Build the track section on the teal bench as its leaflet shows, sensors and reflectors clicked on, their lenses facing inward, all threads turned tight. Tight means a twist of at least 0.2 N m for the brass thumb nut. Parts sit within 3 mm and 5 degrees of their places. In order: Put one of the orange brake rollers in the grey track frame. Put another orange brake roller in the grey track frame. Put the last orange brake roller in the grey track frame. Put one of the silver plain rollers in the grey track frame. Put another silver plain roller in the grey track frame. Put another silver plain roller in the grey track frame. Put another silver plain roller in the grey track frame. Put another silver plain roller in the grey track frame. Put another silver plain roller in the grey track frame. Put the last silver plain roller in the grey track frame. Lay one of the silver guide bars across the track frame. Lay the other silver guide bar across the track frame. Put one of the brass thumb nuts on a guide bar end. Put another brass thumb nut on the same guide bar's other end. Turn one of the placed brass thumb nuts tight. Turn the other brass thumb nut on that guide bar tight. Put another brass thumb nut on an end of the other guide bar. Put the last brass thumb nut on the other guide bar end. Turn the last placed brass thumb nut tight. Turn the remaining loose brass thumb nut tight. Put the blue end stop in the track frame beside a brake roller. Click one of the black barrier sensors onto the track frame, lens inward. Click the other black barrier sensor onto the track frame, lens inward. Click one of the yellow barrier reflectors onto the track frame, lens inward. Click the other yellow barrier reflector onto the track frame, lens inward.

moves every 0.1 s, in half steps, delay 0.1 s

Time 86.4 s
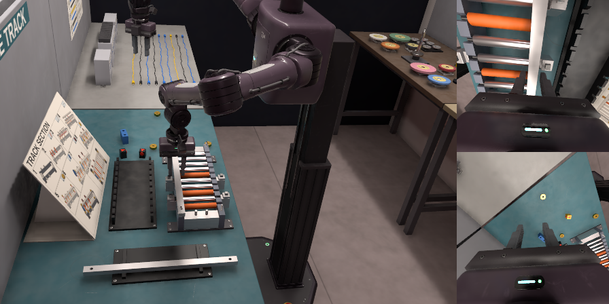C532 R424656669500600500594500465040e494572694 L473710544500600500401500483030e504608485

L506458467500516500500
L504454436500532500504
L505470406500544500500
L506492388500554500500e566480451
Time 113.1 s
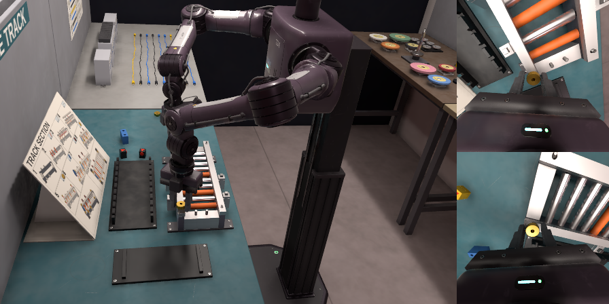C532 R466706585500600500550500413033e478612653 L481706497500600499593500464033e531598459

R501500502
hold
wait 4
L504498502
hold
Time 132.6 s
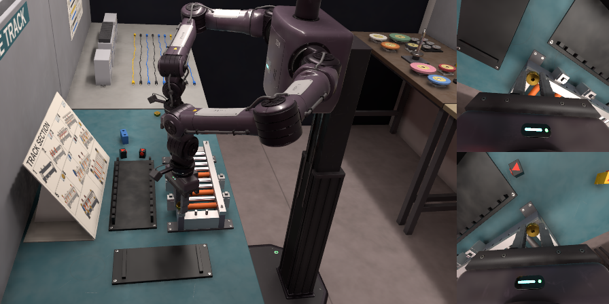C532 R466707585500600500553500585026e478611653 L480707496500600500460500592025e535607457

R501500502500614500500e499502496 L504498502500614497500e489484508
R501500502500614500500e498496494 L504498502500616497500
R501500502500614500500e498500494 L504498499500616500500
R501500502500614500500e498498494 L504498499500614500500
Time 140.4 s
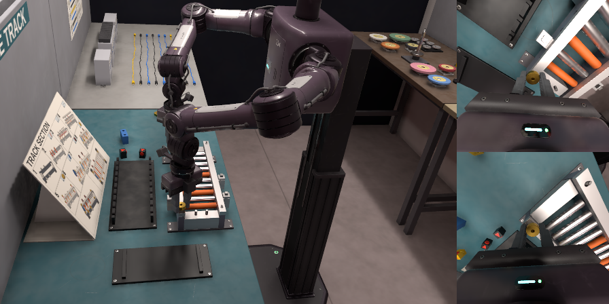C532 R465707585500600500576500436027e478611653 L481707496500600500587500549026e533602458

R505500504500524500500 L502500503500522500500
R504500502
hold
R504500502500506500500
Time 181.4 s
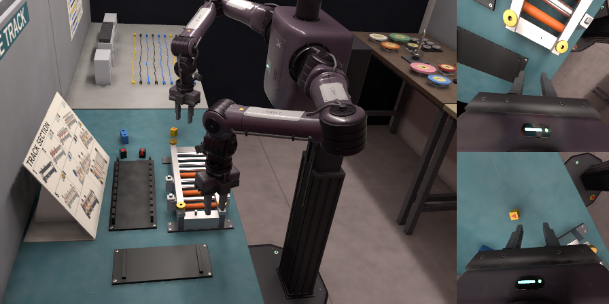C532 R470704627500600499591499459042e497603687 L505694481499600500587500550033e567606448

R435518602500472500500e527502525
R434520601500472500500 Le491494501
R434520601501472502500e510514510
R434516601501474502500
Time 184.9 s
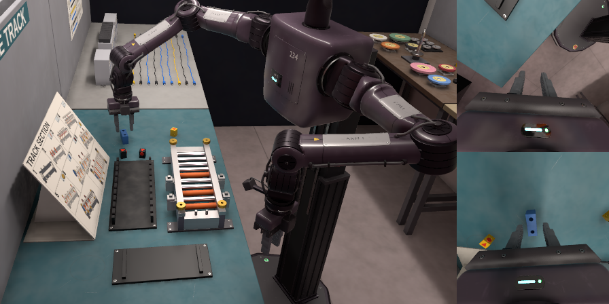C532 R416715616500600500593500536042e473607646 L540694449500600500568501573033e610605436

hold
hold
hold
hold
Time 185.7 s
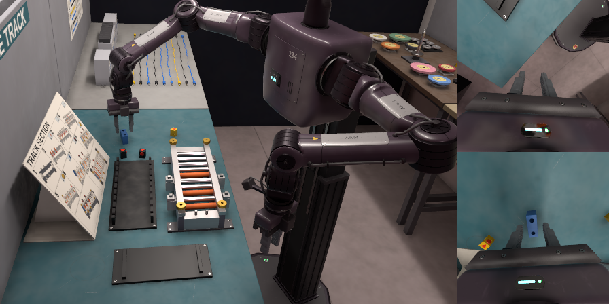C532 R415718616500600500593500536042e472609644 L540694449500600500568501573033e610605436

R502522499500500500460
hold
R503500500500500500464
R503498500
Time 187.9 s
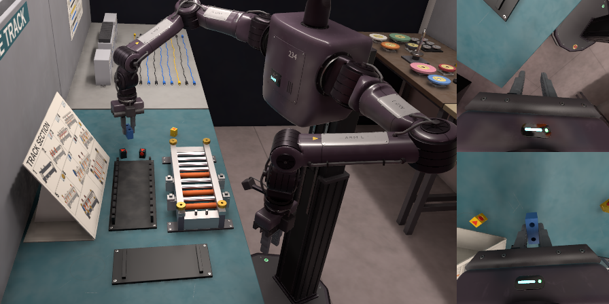C532 R425710601500600500586501552021e473604646 L540694449500600500568501574033e610605436

R572482398502466499500
R572482398499464498500
R573482399499464498500
R573480399500466500500e476488434
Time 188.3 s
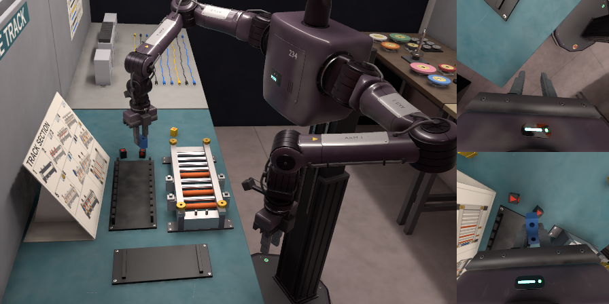C532 R441706578500600500569500573021e468602637 L540694449500600500568500573033e609604436

R573480399500466500500e476484421
R572478398500466500500
R571480399500466500500
R572480400499466498500
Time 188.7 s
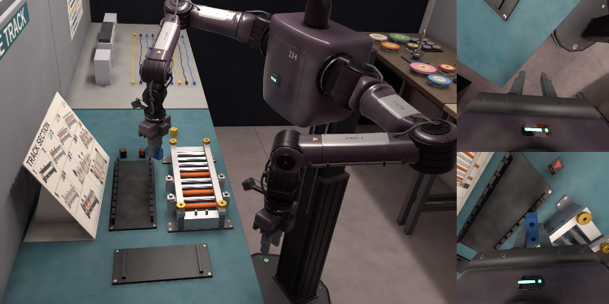C532 R457701555499600500547500588021e464600619 L540694449500600500568501574033e610605436

R572480400499466498500
R572480400500466500500e502490398
R572480400500466500500e512490391
R572480400497466500500e522492392
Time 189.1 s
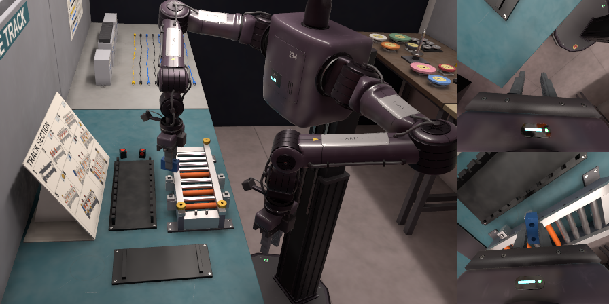C532 R472697532500600501522499597021e465598596 L540694449500600500568500573033e610605436

R572480400497466500500
R570480402498466501500
R570486404500466500500
R558512422500472500500
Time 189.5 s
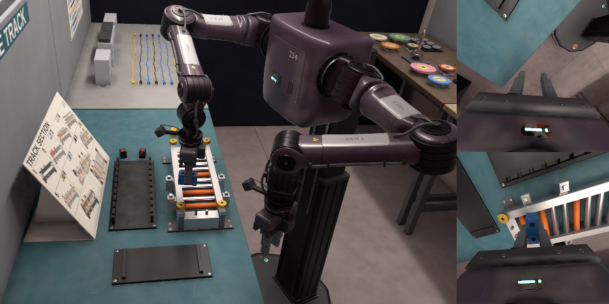C532 R486694512500600500499500600021e470597579 L540694448500600500568500574033e610605436

R541536444497480500500
R522540472497490500500
R505534494
R500520503
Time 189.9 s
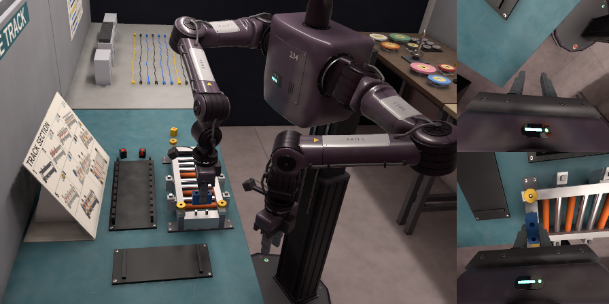C532 R496700499500600500483500599021e478602564 L540694448500600500568500574033e609605436

R501508504
hold
hold
hold
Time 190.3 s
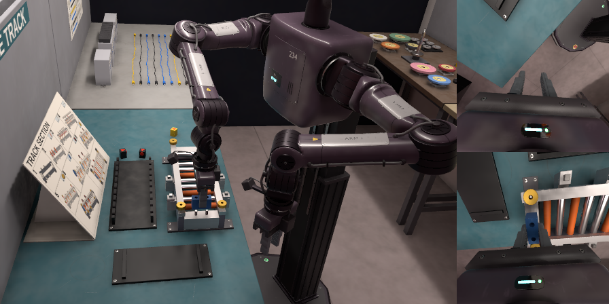C532 R496703499500600500484500599021e478603564 L540694449500600500568500573033e609605436

hold
hold
hold
hold
R499498506
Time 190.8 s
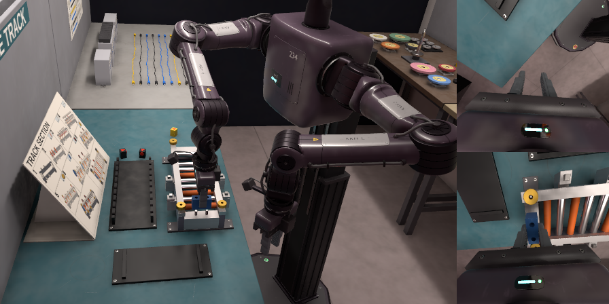C532 R496703499500600500484500599021e478603564 L540694449500600500568500573033e609605436

hold
hold
hold
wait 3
R504508502
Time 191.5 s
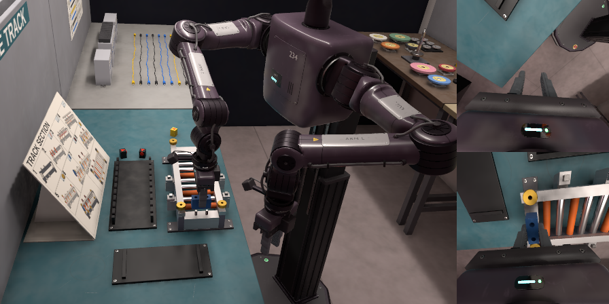C532 R495703499500600500484500599021e477603565 L540694449500600500568500573033e609605436

R506516501
R504520502
R502520503
R502522503
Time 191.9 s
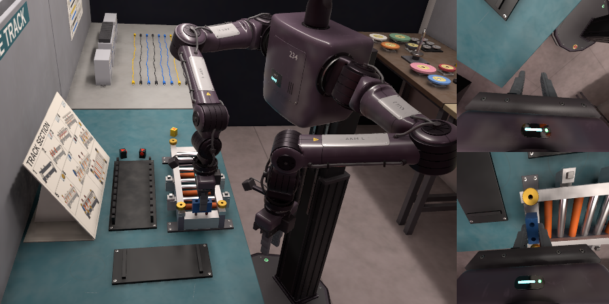C532 R496706499500600500484500599021e478605564 L540694448500600500568500573033e609605436

R500522503
R500514503
hold
hold
R502502503500500500513
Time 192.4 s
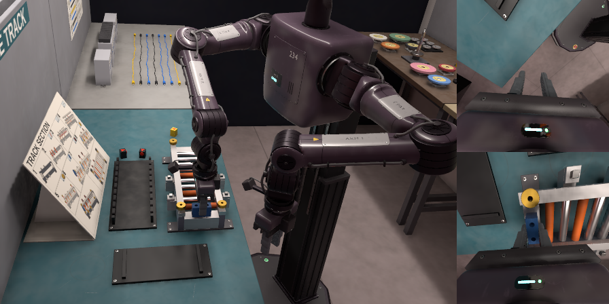C532 R496710499500600500484500599021e479607563 L540694449500600500568501573033e609605436

hold
hold
hold
hold
hold
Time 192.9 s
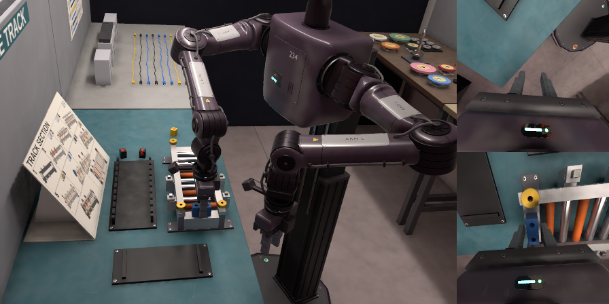C532 R496711499500600500484500599034e479608563 L540694448500600500568500573033e609605436

R501488504
R500474503e500478497
R494456512500504500500e492470510
R485440530500514500500e479466532
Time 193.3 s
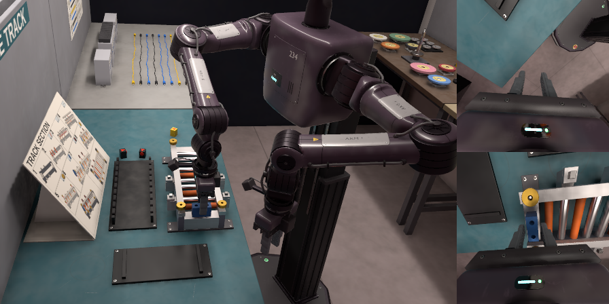C532 R495705499500600500485500599034e478604564 L540694448500600500568500573033e609604436

R467450557500530500508
R445480585500546500500
R435504602500556500500
R432510609502560499500
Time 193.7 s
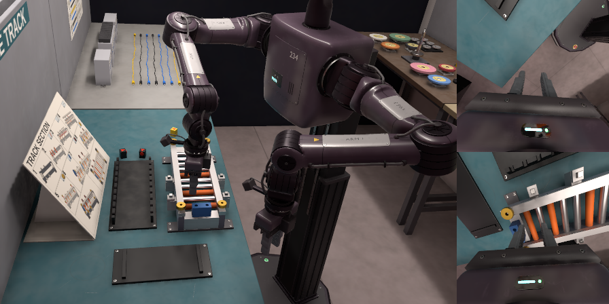C532 R485699516500600500517500599041e468601582 L540694449500600500568500573033e609605436

R434510608502558499500
R436510604500558500500e481506601
R436510604500558500500e490502597
R434508605500558500500
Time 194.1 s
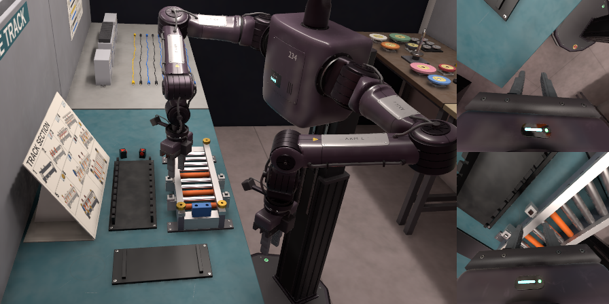C532 R472702536500600500554500584042e464603601 L540694449500600500568500573033e610605436

R433510606500558500500
R433512606501558502500
R433510606501558502500
R434508605500556500500e522500580
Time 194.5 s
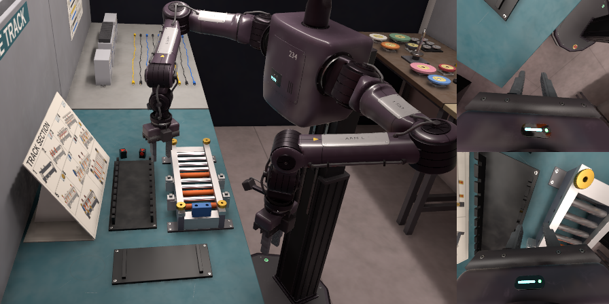C532 R457704559500600500585500552042e465604624 L540694449500600500568500573033e610605436

R433508603500556500500
R433508603500558500500
R442518592500552500500
R457532572500540500500
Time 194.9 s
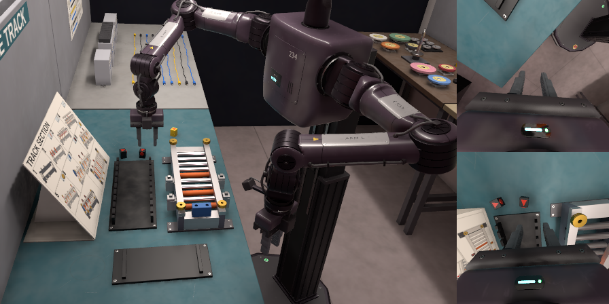C532 R440707584500600500600500507042e472606643 L540694449500600500568501573033e610605436

R474538543501524502500
R490536517501510502500
R500526503
R502512499
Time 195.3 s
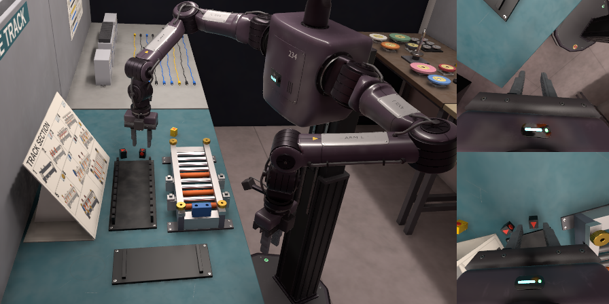C532 R437715590500600500600500495042e472609644 L540694449500600500568501573033e610605436

hold
hold
hold
hold
R501500502
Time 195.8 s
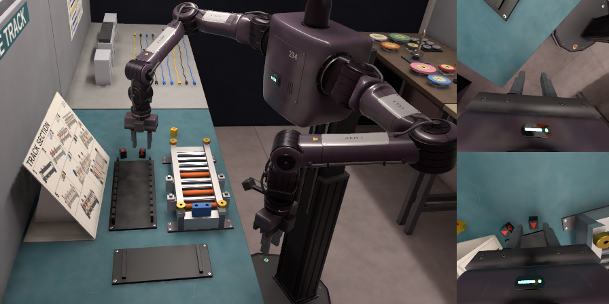C532 R437716589500600500600500496042e472610644 L540694449500600500568500573033e610605436

hold
hold
hold
R503498500
R504498499
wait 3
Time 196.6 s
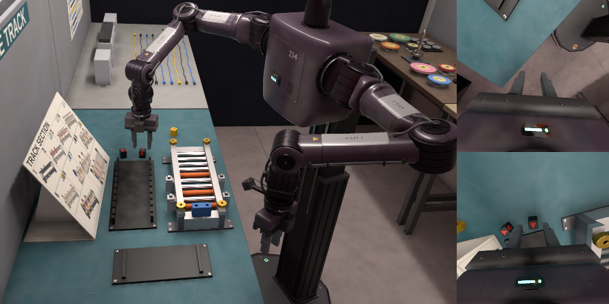C532 R437715589500600500600500496042e472610644 L540694449500600500568500573033e610605436

R503524500
R504544499500500500460e488514476
R503540500500500500460
R500522500500500500460
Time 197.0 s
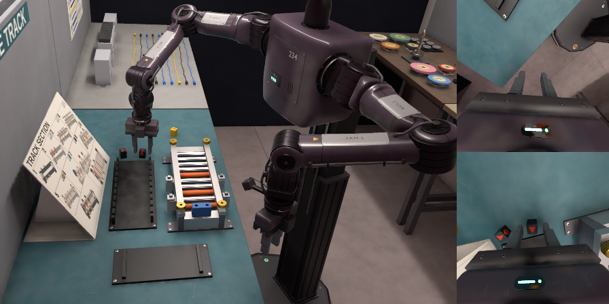C532 R437722589500600500600500496042e471611642 L540694449500600500568501573033e610605436

R504510502500500500462
hold
hold
hold
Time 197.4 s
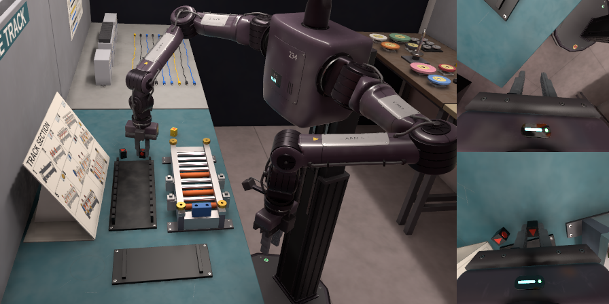C532 R437724589500600500600500496021e471612641 L540694449500600500568501573033e610605436

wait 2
R503484500
R505462497500496500500
R512434479500478500500
R526418457499458498500
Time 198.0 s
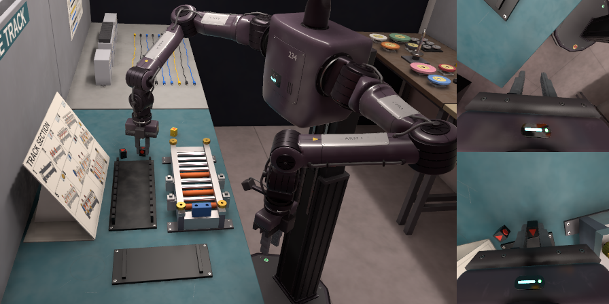C532 R438718588500600500600500499021e471609643 L540694449500600500568500573033e610605436

R543430426500430500500
R557454404500408500500e474474435
R562468393500398500500e471474420
R563474392500394500500e474476411
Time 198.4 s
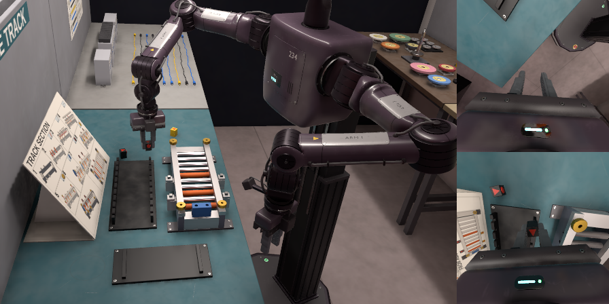C532 R446706574500600500589500546021e468605636 L540694449500600500568501574033e610605436

R564478393500394500500e479480400
R563476395500396500500e485478396
R558478405499406498500e494480404
R550482421499420498500
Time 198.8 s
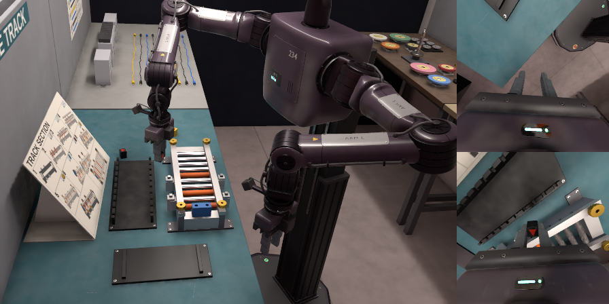C532 R461700546500600501519499598021e464598610 L540694449500600500568500573033e610605436

R532494448497446500500
R518510473498472501500
R507512493500488500500
R503506500
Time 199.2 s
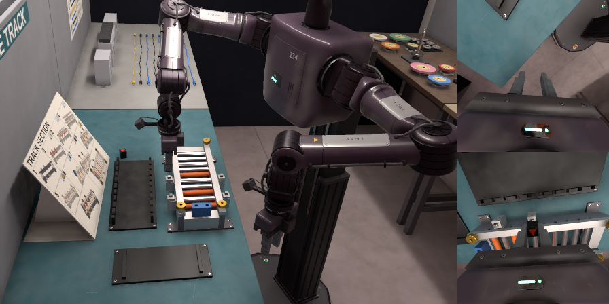C532 R468700536500600501484499599021e464598602 L540694448500600500568500574033e610605436

R501502502
hold
hold
hold
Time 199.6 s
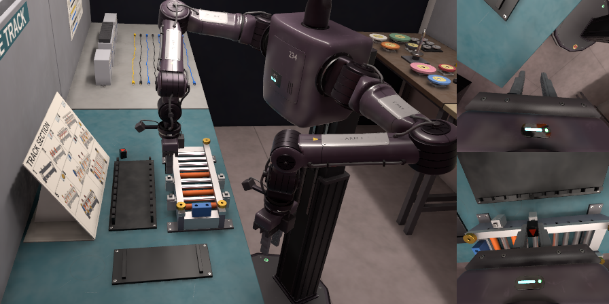C532 R468701536500600501483499599021e464598602 L540694449500600500568500573033e610605436

hold
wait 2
R501498504
R499498506
hold
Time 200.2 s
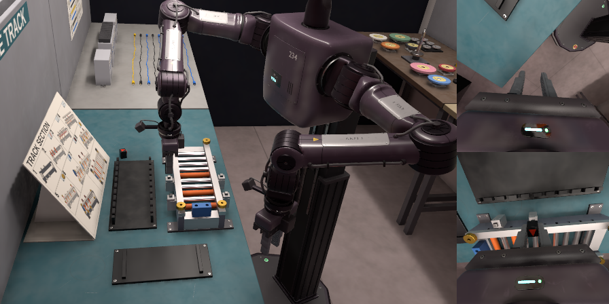C532 R468701536500600501483499599021e464598602 L540694449500600500568500573033e610605436

hold
hold
R503508505498500501500
R505518504
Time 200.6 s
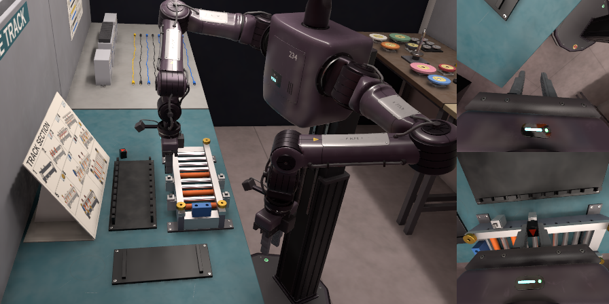C532 R467701536500600500483500599021e464598602 L540694449500600500568500573033e610605436

R503524505
R502524503
R502516503
R501506504498500501500
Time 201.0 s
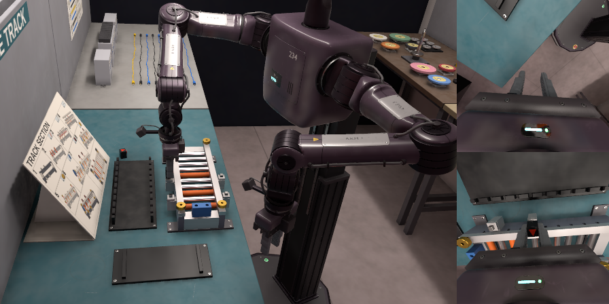C532 R468706536500600500483500599021e464601601 L540694449500600500568500573033e610605436

hold
hold
R501512504
R501522504
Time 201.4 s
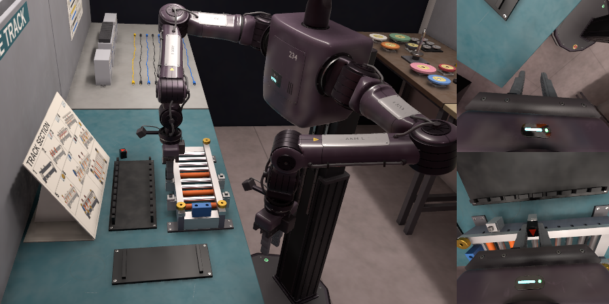C532 R468707536500600499483501599021e464601602 L540694449500600500568500574033e610605436

R501508504
R501496504
R501492504
hold
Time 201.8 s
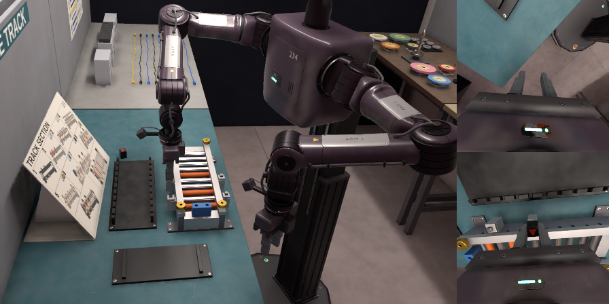C532 R468707536500600500483500599021e464602602 L540695448500600500568500573033e609605436

hold
R501492504500500500513
hold
hold
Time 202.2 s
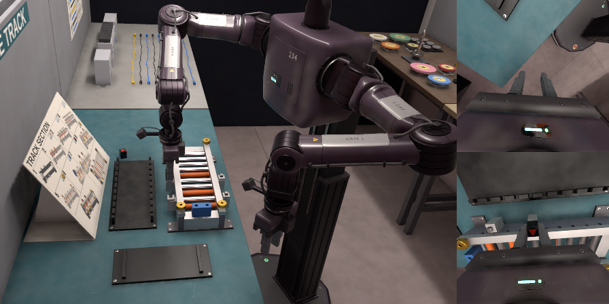C532 R468707536500600500483500599021e464602602 L540694448500600500568500573033e610605436

hold
hold
hold
R500498500
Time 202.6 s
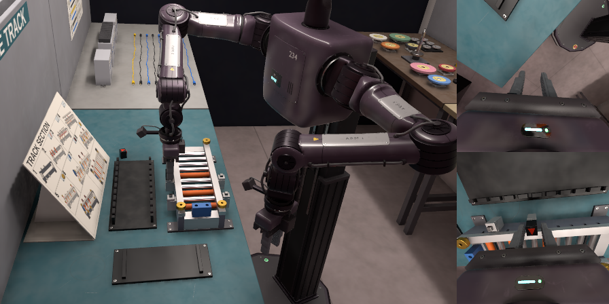C532 R468706537500600500483500599034e464602602 L540694449500600500568501573033e610605436

R500484500
R499470506
R485460523498496501500e502470523
R466460541500494503508
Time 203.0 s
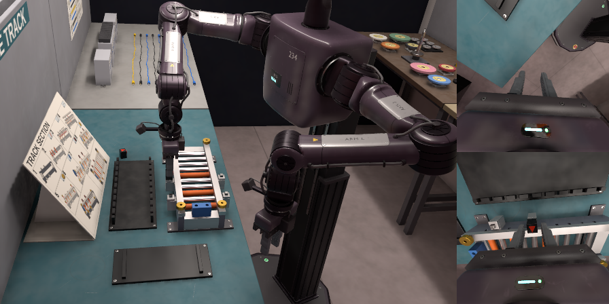C532 R466701538499600499482500598034e464598605 L540694448500600500568500573033e610605436

R448482559500490503500
R435506571498488504500
R431518576499488506500
R431518576499488506500
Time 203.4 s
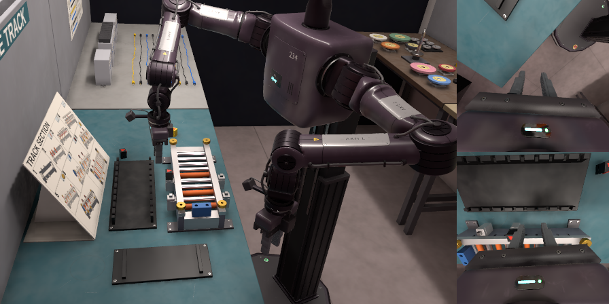C532 R453700552496600499474500597042e464596618 L540694449500600500568501573033e610605436

R431518576499488506500
R433518574499488506500
R433518574498488504500
R433518574496488505500
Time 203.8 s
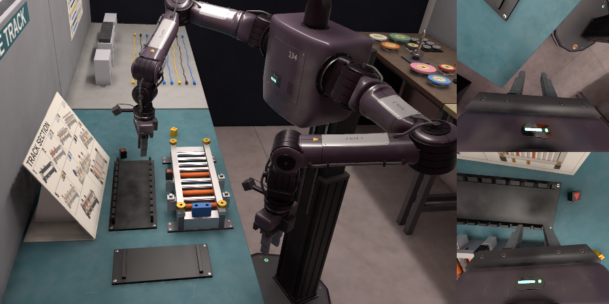C532 R437705568493600497465500594042e467598630 L540694449500600500568500573033e610605436

R433518574497488507500e512526545
R433518572499488506500e510532535
R442524563498490504500
R456530548498492504500
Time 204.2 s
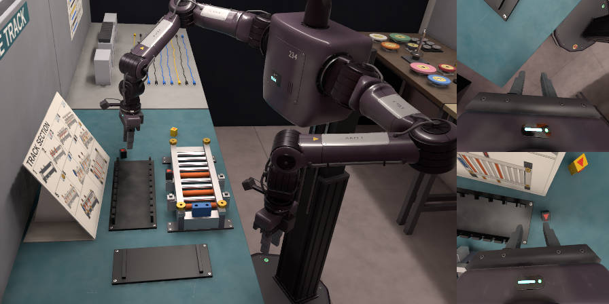C532 R423709583490599494457501590042e469603638 L540694449500600500568501573033e610605436

R476530529
R492526510
R500516500
hold
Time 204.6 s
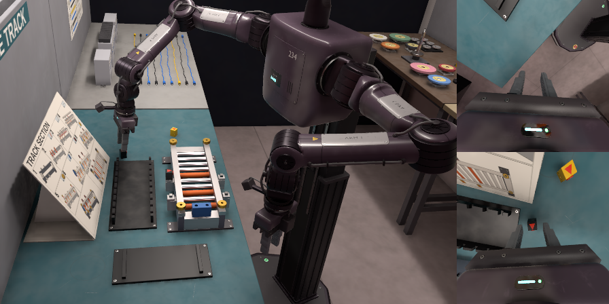C532 R419715587489599494455501589042e469605638 L540694449500600500568500573033e610605436

R503500500
hold
hold
hold
R501498502500498500500
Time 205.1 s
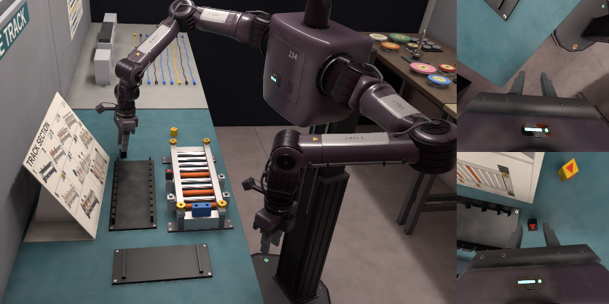C532 R419716587489599494455500589042e469606638 L540694449500600500568501573033e610605436

R501502502
R503520500
R504538499501500502460
R503536500501500502460
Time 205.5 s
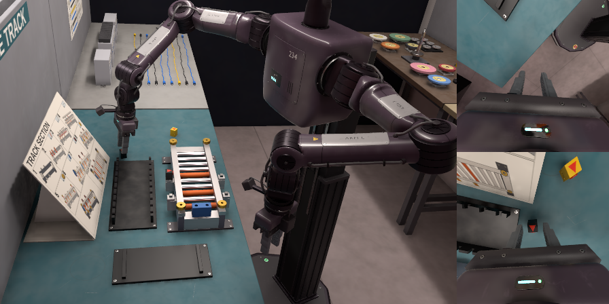C532 R419720587489599494455500589042e468608636 L540694449500600500568501573033e610605436

R503522500500498500460
R501508502
hold
R503498500500500500466
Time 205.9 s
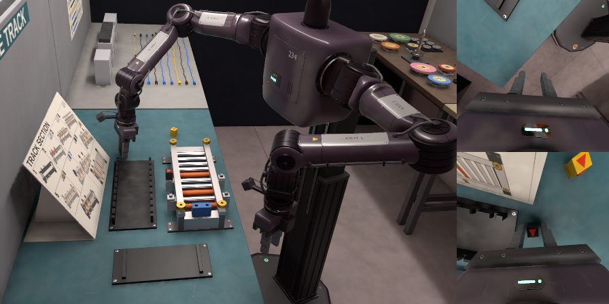C532 R419723587489599494454500589022e468609635 L540694449500600500568500573033e610605436

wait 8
R503498500
hold
hold
R503484500
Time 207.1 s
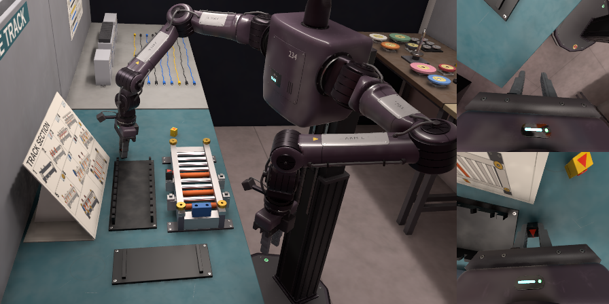C532 R420723587489599495454500589021e468609635 L540694449500600500568500573033e610605436

R503464498
R513440484500504500500
R527428466500506500500
R548440439500508500500e493474480
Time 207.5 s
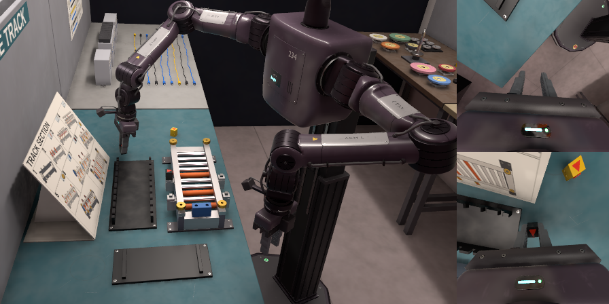C532 R421714584489599494455500590021e469604638 L540694449500600500568500573033e610605436

R560460416500510500500e486480459
R568472406500510500500
R570476404500510500500
R570474404500510500500
